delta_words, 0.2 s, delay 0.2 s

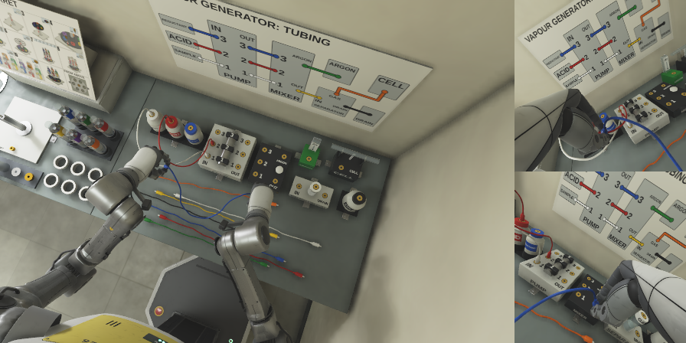R -2 1050 172, -4 99 16, 29 -15 95, 0, tips 16 38 135, 18 60 137, 7 49 67, -11 46 60. L -280 967 249, 14 98 11, -36 15 -92, 0, tips 17 -39 134, 17 -62 136, 7 -49 67, -11 -47 60. Base. Camera 1231, 0 97 23, 100 0 0

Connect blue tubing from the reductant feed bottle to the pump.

R left 47 up 2 away 87 tipaway 5 cw 2 tipleft 14t505527489i505472488m500500500r500499501 L right 11 up 4 away 59 tipnear 5 ccw 4 tipright 14 open 1t503483494i503517493m500500500r500501500 B500500500
